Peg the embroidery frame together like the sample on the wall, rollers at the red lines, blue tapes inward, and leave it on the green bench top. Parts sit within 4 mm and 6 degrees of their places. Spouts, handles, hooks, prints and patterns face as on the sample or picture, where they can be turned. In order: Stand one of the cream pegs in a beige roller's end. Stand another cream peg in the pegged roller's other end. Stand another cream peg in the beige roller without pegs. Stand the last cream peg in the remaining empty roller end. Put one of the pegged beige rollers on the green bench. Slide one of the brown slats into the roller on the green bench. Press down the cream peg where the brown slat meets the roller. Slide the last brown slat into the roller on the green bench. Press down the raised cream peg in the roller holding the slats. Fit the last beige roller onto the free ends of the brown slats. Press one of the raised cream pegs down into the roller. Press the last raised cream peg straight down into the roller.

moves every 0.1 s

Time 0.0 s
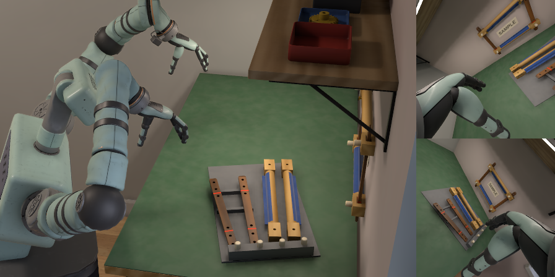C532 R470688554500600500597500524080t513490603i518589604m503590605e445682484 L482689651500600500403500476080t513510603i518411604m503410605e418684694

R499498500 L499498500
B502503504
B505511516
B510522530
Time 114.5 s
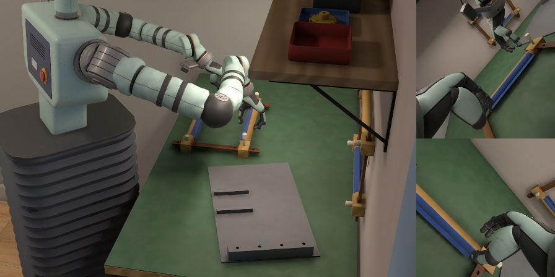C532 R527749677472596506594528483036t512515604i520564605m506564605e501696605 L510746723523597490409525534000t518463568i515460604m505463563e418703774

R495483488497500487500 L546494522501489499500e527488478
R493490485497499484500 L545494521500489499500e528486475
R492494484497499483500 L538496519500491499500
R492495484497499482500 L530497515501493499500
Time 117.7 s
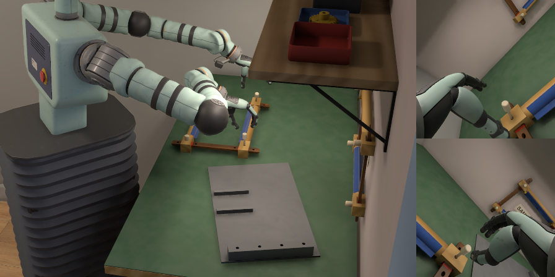C532 R523742662525597496596475485037t513515604i520564605m506564605e497695594 L537744737526597496404526514080t512510603i520413605m505411605e432697760

Rt542532488i501535493m500533500
Rt541549473i502546482m499552490
Rt519556462i501539478m498552481
Rt494547466i500520486m498534481
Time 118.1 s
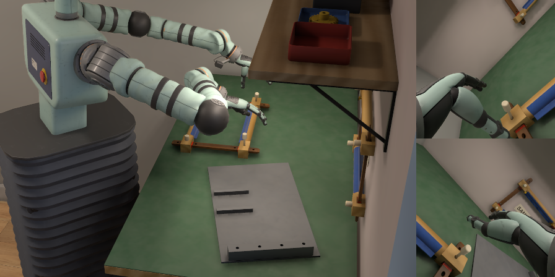C532 R523742662525597496596475485040t561559583i522610591m505613599e497695594 L537744737526597496404526514080t512511603i520413605m505411605e432697760

Rt488528479i500508493
Rt495509493i499499501m499503496
Rt497496504i495483514m499482512
Rt493482511i492455523m499439515
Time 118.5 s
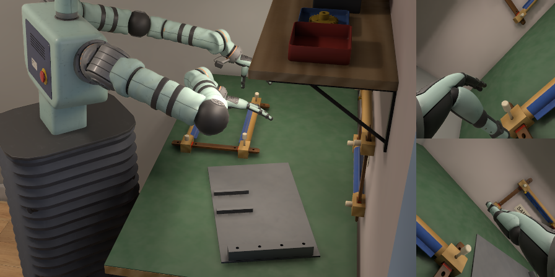C532 R523742662525597496596475485022t551584565i521614589m503623591e497695594 L537744737526597496404526514080t512511603i520413605m505411605e432697760

Rt483471510i494433518m501416487
Rt474462501i497443508m502431464
Rt476468495i499466499m502466463
Rt484478496m501492482
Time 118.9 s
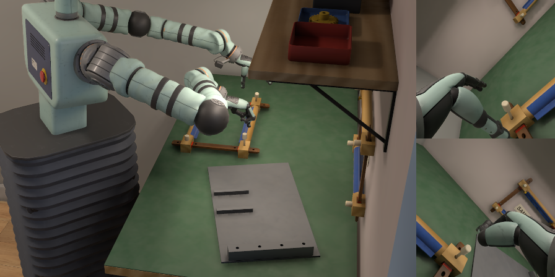C532 R523742662525597496596475485000t528549572i514548607m505538571e497695594 L537744737526597496404526514080t512511603i520413605m505411605e432697760

Rt490489497i500495499m501498494
Rm500500495
Rt497498498i500497499m500500496
Ri500496499 Lt500493501i500502500m500503500
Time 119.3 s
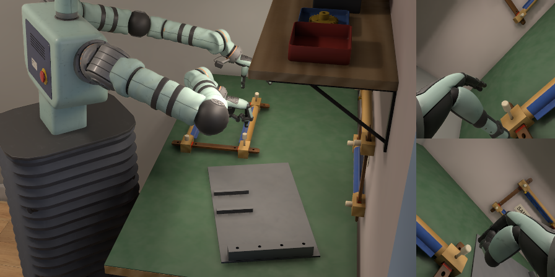C532 R523742662525597496596475485000t518538569i514544606m505537564e497695594 L537744737526597496404526514080t512511603i520413605m505411605e432697760

R498501501500500499500 L498498499501499500500t500488501i500508500m500508500
R497504501 L498498499502499501500t500484501i500511500m500512500
R497508502 L498499497503499502500t500487500m500512500
R498512502 L498499496505498503500t500488500i501509499m501512500
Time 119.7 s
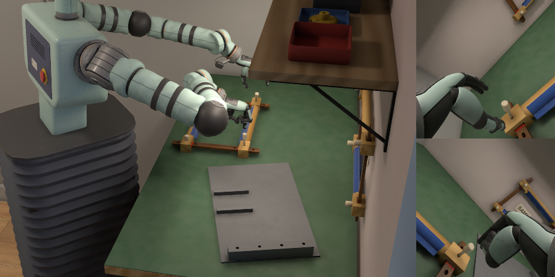C532 R523744663526597497595474485000t517537568i514540605m505537563e497697594 L537744736524597499404524514060t513496604i519424605m505422605e433696759

R498514501499500500500 L499499496505498504500t500486500i501512500m501512500
R498514500 L499499495506498504500t500492500i500512500m500512500
R499513500 L499499495506498504500t500494500i500512500m500512500
R498515499 L499500495506497504500t500497500i500505500m500505500
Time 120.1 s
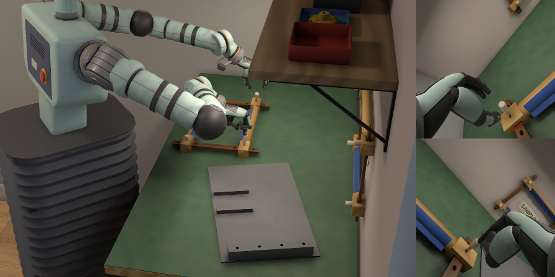C532 R523750663526596496595473485000t517537568i514542605m505537563e496700595 L537745735518598508402517512035t513484604i520437605m505436605e436694755

R498514499 L499500495506497503500t500497500i500505500m500505500
R498511499i500498499 L499500495506498503500t500497500
R499506500i500497499 L499500496506498504500
L499499496506498504500t501489498i499506499m500506499
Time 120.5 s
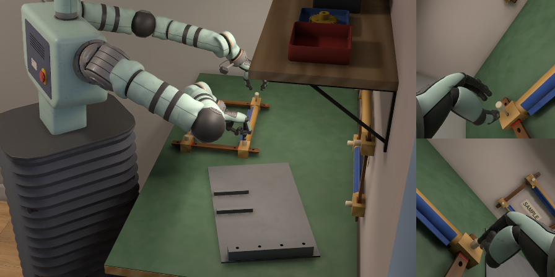C532 R523754663526596496595473486000t517537568i514541605m505537563e496702596 L537745733513598517401511510028t513482605i520441605m505441605e439693749

L500499495506498504500t500498500i500501500m500501500
Ri500498499 L499500496505498503500t500501500i500499500
L499499497504498502500
L499498498503499502500
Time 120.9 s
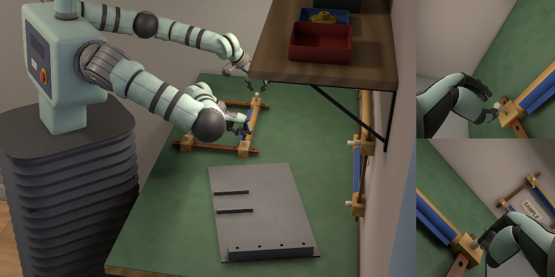C532 R523754663526596496595473486000t517537568i514540605m505537563e496702596 L537746731506596526400504507024t513479604i520442605m505442605e441691743

R498501500500500500500i501497499 L498498499t500501500m500499500
Ri500498499
hold
Ri500497499
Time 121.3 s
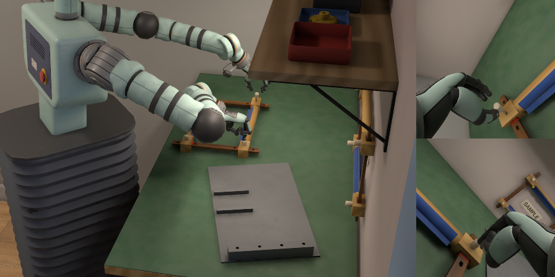C532 R523755663527596496595473486000t517537568i514540604m505537563e495702596 L537746731505596527400503507026t513480604i520442605m505441605e441691742

hold
R499504499
R499508499i501497499e501500502
R499510499
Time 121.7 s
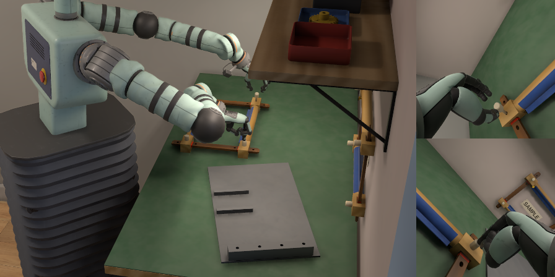C532 R523755663527596496595472485000t517537568i515539604m505537563e496702596 L536746731505596527400503507026t513480604i520442605m505441605e441691742

R500512500i500499499
R500513500
Ri500498499
hold
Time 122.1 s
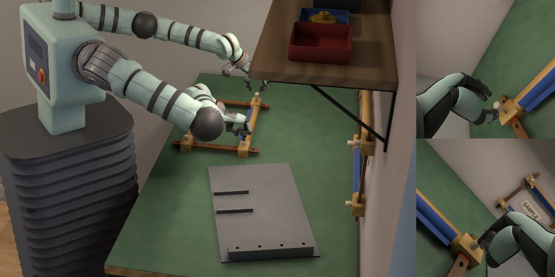C532 R523755663528596496595472485000t517537568i515540604m505537563e496702596 L536746731505596527400503507026t513480604i520442605m505441605e442691742

R500511499
R499506500
R498501500i500499500
R498500500
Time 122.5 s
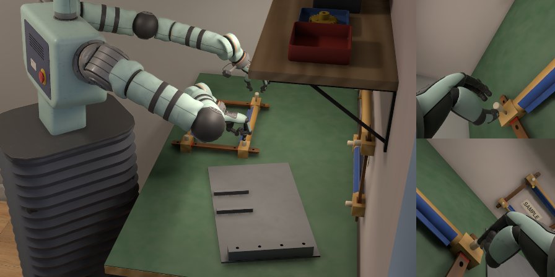C532 R523755663527596496595473486000t517537568i515539604m505537563e496702596 L537746731505596527400503507026t513480604i520442605m505441605e442691742

R498500500i500498499
Ri500501500
hold
Ri500499499
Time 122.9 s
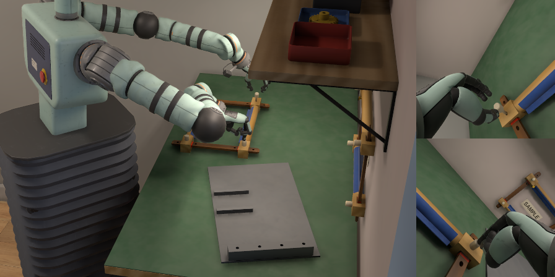C532 R523755663527596496595473486000t517537568i515540604m505537563e496702596 L537746731505596527400503507026t513480604i520442605m505441605e441691743

Ri500499500 L498502501
L498506503
Ri500498499 L498509504
L498511504t500498500i500502500m500502500
